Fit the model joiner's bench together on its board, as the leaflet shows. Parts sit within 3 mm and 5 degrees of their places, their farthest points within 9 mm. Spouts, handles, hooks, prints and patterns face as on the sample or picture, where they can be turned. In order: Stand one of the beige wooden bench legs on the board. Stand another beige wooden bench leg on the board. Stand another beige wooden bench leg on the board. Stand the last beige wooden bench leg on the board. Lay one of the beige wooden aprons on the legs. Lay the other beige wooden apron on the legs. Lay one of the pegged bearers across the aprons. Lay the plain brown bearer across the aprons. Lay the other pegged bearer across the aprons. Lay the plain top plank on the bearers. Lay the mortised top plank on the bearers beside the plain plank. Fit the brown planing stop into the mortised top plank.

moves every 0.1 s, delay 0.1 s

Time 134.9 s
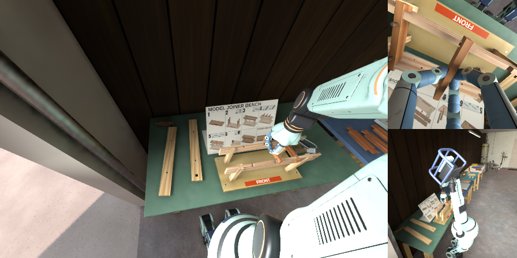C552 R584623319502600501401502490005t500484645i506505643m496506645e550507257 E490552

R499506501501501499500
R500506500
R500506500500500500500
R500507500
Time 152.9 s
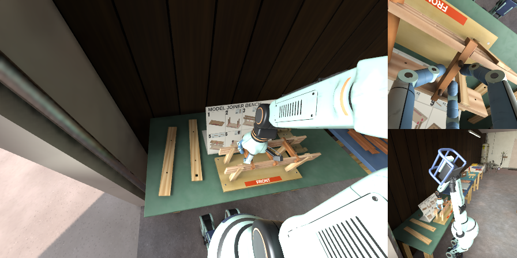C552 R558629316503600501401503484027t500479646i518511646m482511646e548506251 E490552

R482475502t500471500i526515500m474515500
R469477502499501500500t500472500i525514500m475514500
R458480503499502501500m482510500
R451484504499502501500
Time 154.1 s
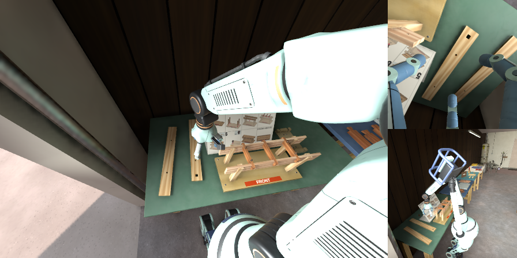C552 R505626324503600500400503491094t500445647i548527646m452528647e539510267 E490552

R458534512500502502500
R457534512500502501500
R457534513500502501500
R458535513500502501500
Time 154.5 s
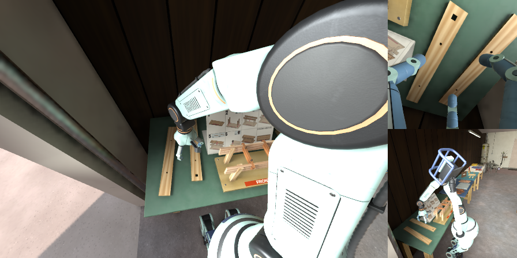C552 R487640329502600500400502494094t500445647i548527646m452528647e525519282 E490552

R459534512500502501500
R461533511500502501500
R464530511500502502500
R470526509
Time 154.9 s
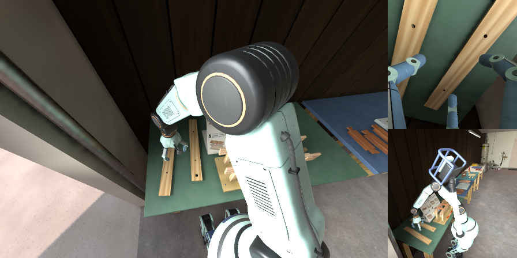C552 R470654334502600499400502497094t500445647i548527646m452528647e511532292 E490552

R476523507500501501500
R485520505
R493518503
R498510501
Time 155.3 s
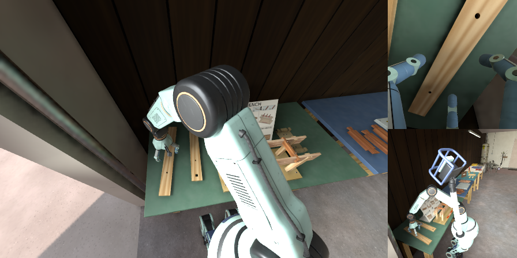C552 R461662337501600499400501499094t500445647i548527646m452528647e506538295 E490552

R500504500
hold
hold
R500507501501501500500
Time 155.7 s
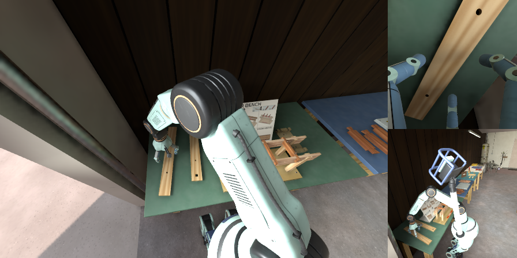C552 R460665337501600499400501499094t500445647i548527646m452528647e504540296 E490552

R500515502
R500519502
R500518501
R500514501501500501500
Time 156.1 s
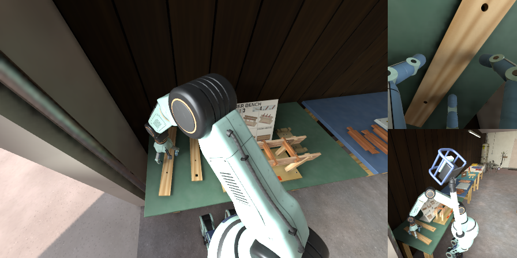C552 R460671338501600500400501499094t500445647i548527646m452528647e503543298 E490552

R500510500
R500505500
hold
Ri500501501
Rt500506500i495498501m504498500
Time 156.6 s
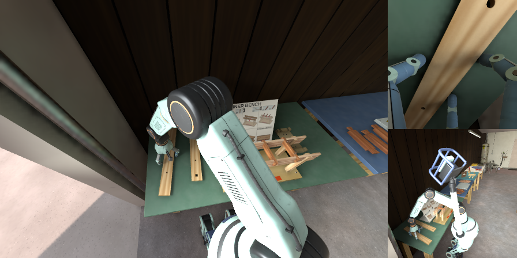C552 R460675338500600501400500499094t500445647i548527646m452527647e502545299 E490552

hold
Rt500505500i495498500m504498500
Rt500505500m504498500
Rm504498500
Rt500505500i495497500
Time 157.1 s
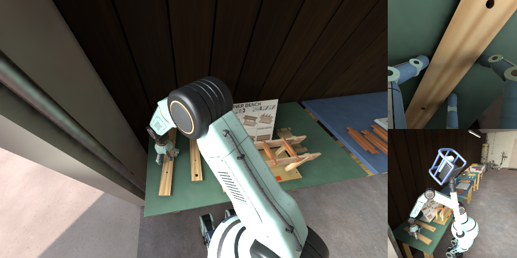C552 R460674338500600500400500500085t500452647i545526646m456525647e502545299 E490552

Rt500505500m504497500
Rt500499500m504497500
Rt500499500i495497500m504497500
Rm504497500
Rm504498500
Ri495498500m504498500
Rm501500500
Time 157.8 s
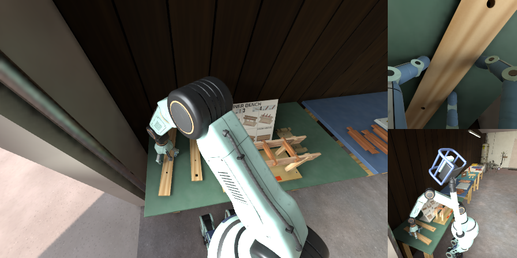C552 R460674338500600500400500500078t500452647i540523646m459524647e502545299 E490552

Ri496498500
Ri496498500
hold
Ri496497500
Rt500503500m504497500
Rt500507499i493496499m508495499
hold
Rt500507499i493495499
hold
Rm505495499
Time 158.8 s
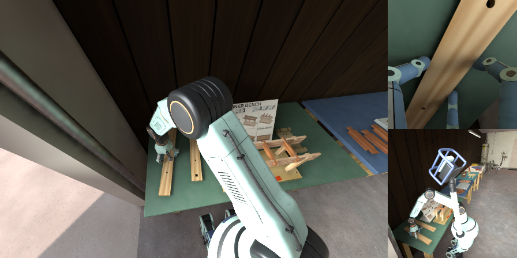C552 R460675338500600500400500499073t500453646i537522646m463522646e502545299 E490552

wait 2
R500492500
R500482500
R500472500i497495500m503495500
R501466499
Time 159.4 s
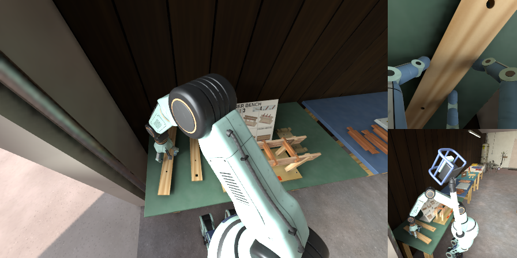C552 R460669338500600500400500500072t500453646i536522646m463522646e503543298 E490552

R501461500500501500500
R502457501500503500500
R505455502500506500500i497494499
R508454503500510500500i495496499m505496499
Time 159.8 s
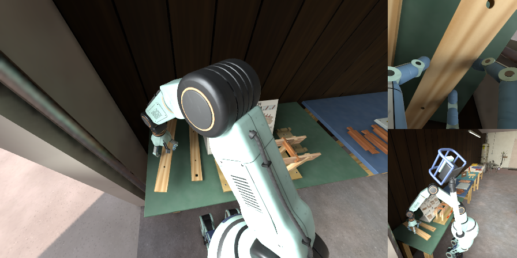C552 R461649339500600501400500504072t500453646i536522646m463522647e510531291 E490552

R510452505500512500500
R512449506500513500500
R513448506499514500500
R514449506499514499500
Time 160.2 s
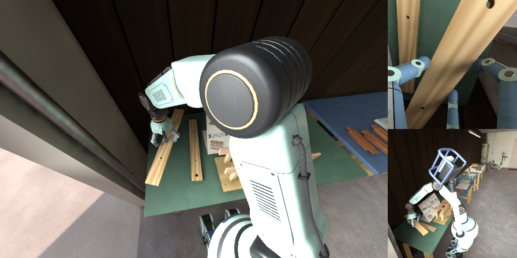C552 R466630341499600501402499521071t500453646i535522646m464522646e517525286 E490552

R519452506499513499500
R525454506500513500500
R533460503500513500500
R540466501500514499500
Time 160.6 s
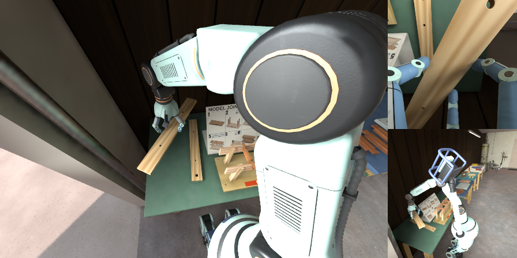C552 R475610343499600501409499540071t500453646i535522646m465522646e526518280 E490552

R545476500500514499500
R549484499499513499500
R551492497499513499500
R552498496500513499500
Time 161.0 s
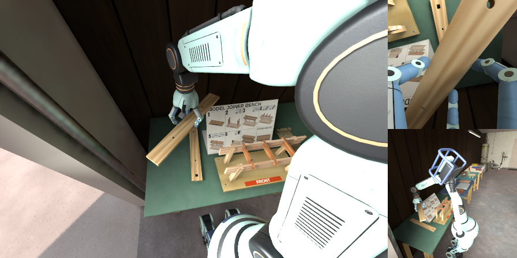C552 R495601342500600500419500558071t500453646i535522646m465522646e537512271 E490552

R553502495500513499500
R552504495500513499500
R552506495500514499500
R553507495500514499500
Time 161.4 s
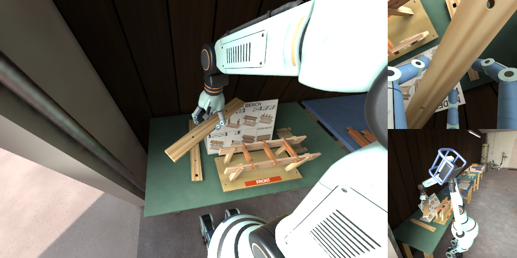C552 R521602340500600501434500575071t500453646i535522646m465522646e546508262 E490552

R553507494499513499500t500507499i497495499m503496499
R552508494499513499500
R551508494500514499500
R552509494500514499500
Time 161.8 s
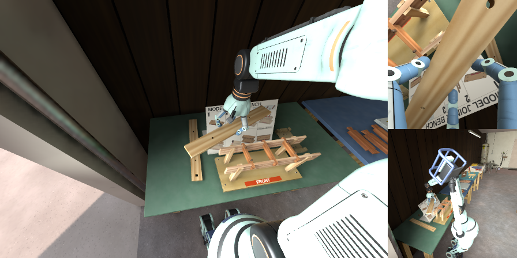C552 R541605337500600500449500586070t500453646i535522646m465522646e548507258 E490552

R551510494500513499500
R550510494500513498500
R550511493500513498500
R547511493500512499500
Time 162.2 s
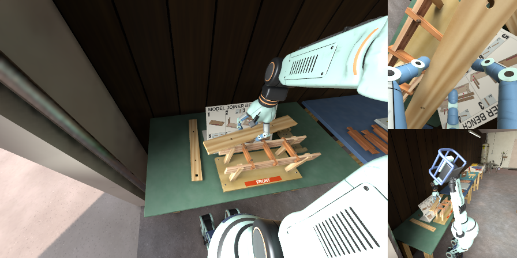C552 R564609334500600500468500595070t500453646i535522646m465522646e549507257 E490552

R541512495499511499500
R536513495499510499500
R525515497500506499500
R516516498500503499500
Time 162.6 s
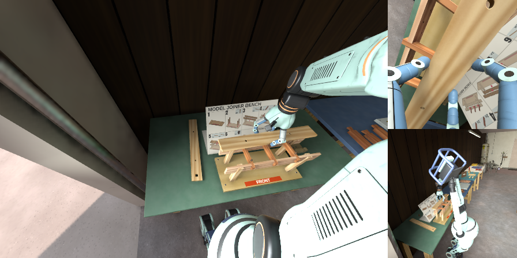C552 R581615331500600499483501598070t500453646i535522646m465522646e551508261 E490552

R508516499500502499500
R502514500
R500508500
hold
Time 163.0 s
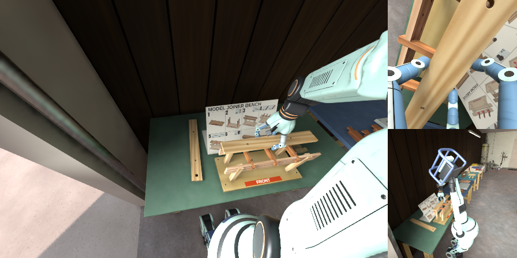C552 R584622331501600499485501599070t500453646i535522646m465522646e553509266 E490552

hold
hold
R499501500501499500500
R499502499i498494499m502495499
R500501498501499501500
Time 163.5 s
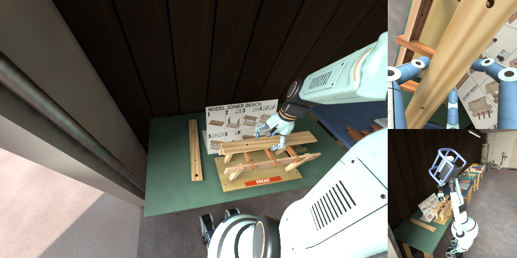C552 R583622331501600500484500599070t500453646i535522646m465522646e553509266 E490552

R500501499
R500502500
R500502500
R500502500
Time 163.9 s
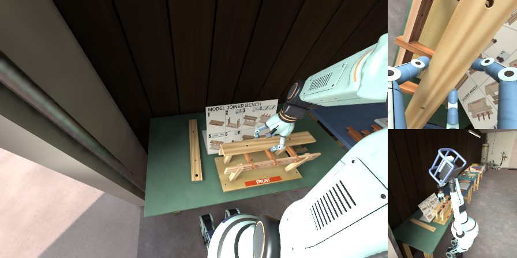C552 R583623331500600501483499599070t500452646i535521646m465521646e553509266 E490552

R500503500
R500504500
R500504500
R500504500
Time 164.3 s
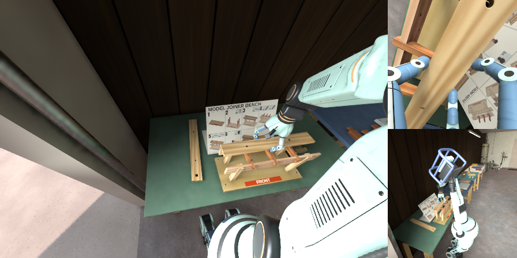C552 R583625331500600501483499599070t500452646i535521646m465521646e554510267 E490552

R500504500
R500503500
R500503500
hold
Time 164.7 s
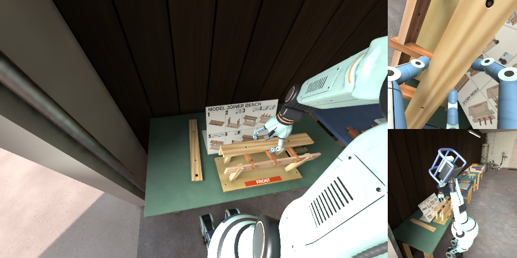C552 R583626331500600501483499599070t500452646i535521646m465521646e554510268 E490552

hold
Rt500506500i498497500m501496500
R500499500t500502500i499499500m500499500
R500495500t500499500i501501500m499501500
R500491499t500497500i503501500m497502500
R501489495t500495500i505502500m495502500
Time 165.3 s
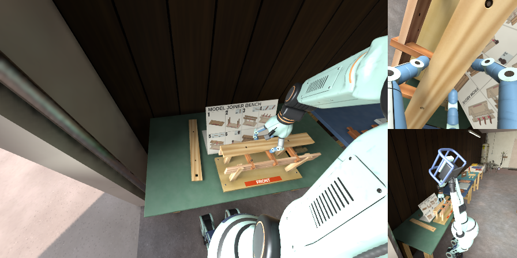C552 R583625331500600501483499599072t500451647i535522646m464522646e554510267 E490552

R502491489499500500500i509504500m492504500
R503495485t500499500
R503499485m495502500
R502503488499500500500
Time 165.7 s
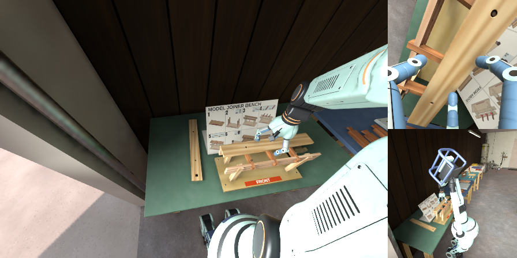C552 R584622326500600500483500599086t500447647i543525646m457526646e552508263 E490552

R501505493
R501505497
R500505499
R500505499
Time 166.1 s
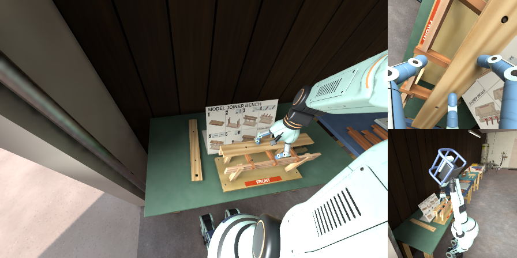C552 R585624323500600500483500599087t500448647i545526646m456526646e552508262 E490552

R500506500i500500501
R500506500m499500501
hold
Rm499501502
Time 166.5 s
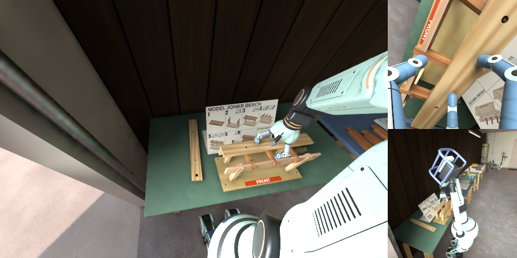C552 R585624323500600501483499599087t500448647i545526646m456525646e552508262 E490552

Rm498501502
R500504500
R500494500499500500500
R497484500500499500500t500496500i504502501m494503501
R487480500500496500500m496502500
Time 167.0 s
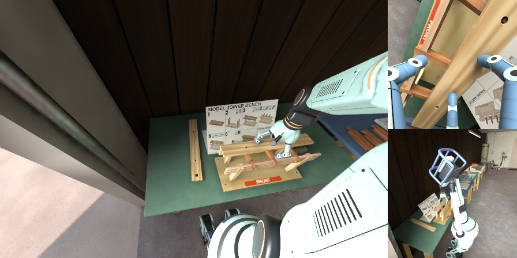C552 R585622323500600501483499599088t500448647i545526647m454526647e551508259 E490552

R475483499500492500500m498501499
R463489499499487500500i501501499
R453492499499484500500
R448494501500483500500
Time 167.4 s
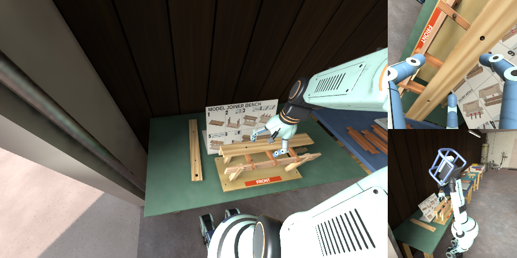C552 R575616323501600501472500596095t500444647i548528647m452528647e548507253 E490552

R446496504500482501500
R445498508500481501500
R445498512499480501500
R445499515499481501500
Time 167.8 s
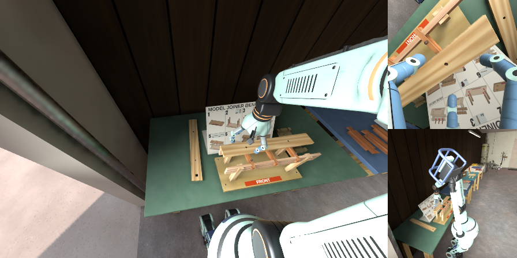C552 R552614325501600501447500585095t500444647i548528646m452528647e548506249 E490552

R446500517500481501500
R447502518500481501500
R448505520500481501500
R450511522500481502500
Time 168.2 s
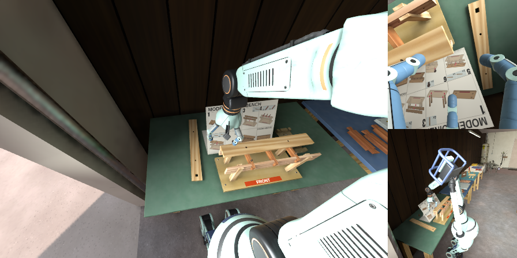C552 R529613332502600500425501566095t500444647i548528646m452528647e547507258 E490552

R453517523500481502500
R457525524500481501500
R463533524500481501500
R469541524500481501500
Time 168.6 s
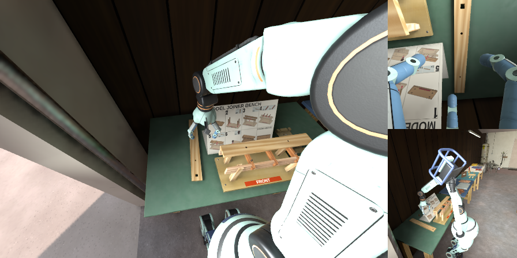C552 R508620341501600500410501543095t500444647i548528646m452528647e539513273 E490552

R475545524501481501500
R480547523501481501500
R483547521500482501500
R486544518500484501500
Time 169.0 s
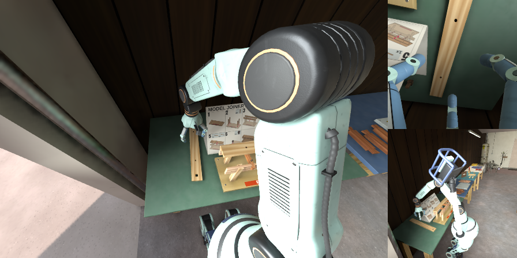C552 R497639351501600500401501515095t500444647i548528646m452528647e529523290 E490552

R489540514501486500500
R493534509501491500500
R497530504501496501500
R503525500
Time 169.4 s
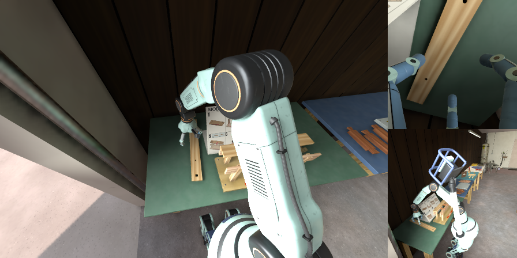C552 R492656357501600499400501495095t500444647i548528646m452528647e522534301 E490552

R506519497
R504510498500500500500
hold
hold
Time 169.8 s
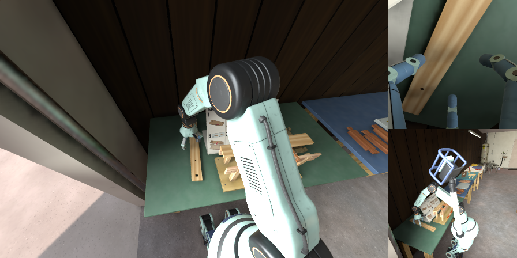C552 R493665357500600500400500494095t500444647i548528646m452528647e521538304 E490552

hold
R504505499
R508510498
R510513497
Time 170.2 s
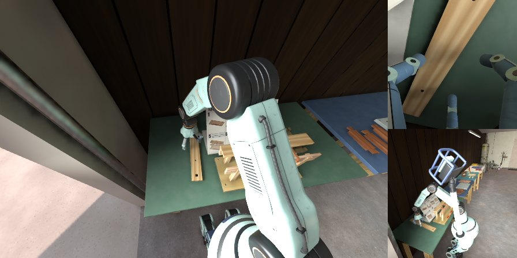C552 R495667357500600500400500494095t500444647i548528646m452528647e521539305 E490552

R510515496
R507515498
R504514499
R502511499
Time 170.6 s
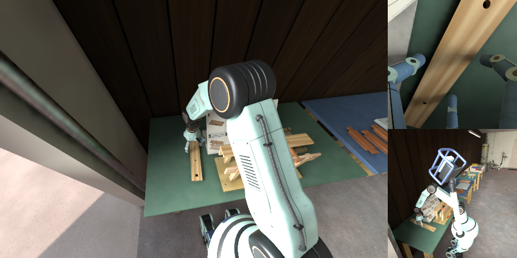C552 R498673355500600500400500494095t500444647i548528646m452528647e522541308 E490552

R500507500
hold
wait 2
Rt500505500i495497500m505498500
hold
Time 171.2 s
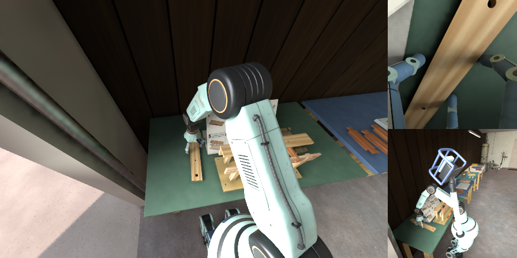C552 R498675356500600500400500494095t500444647i548528646m452527646e521542308 E490552

hold
Rt500505500i495497500m505497500
hold
Rt500505500i495497500m505497500
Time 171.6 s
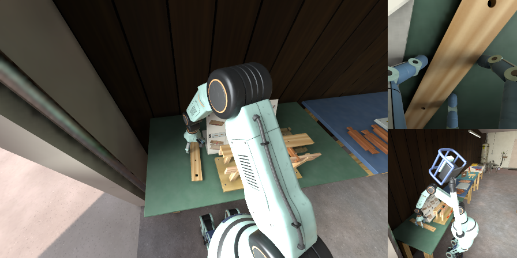C552 R498674356500600500400500494087t500449647i544526646m455526646e521542308 E490552

Rt500505500i496497501
Rt500505500i496497501m505497501
Rt500501500i496497501
Rt500499500i500499500m504497500
